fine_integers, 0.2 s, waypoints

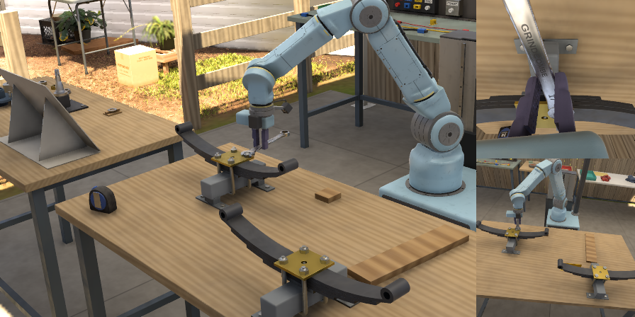R 454 -289 124, 2 0 -100, -22 98 -1, 18. Camera 1645 1115 824, -57 -73 -37, -77 64 -7
45356,-28908,12355,-3427,31066,-105,1768

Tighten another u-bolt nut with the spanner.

45308,-27763,12351,-853,31245,-127,0
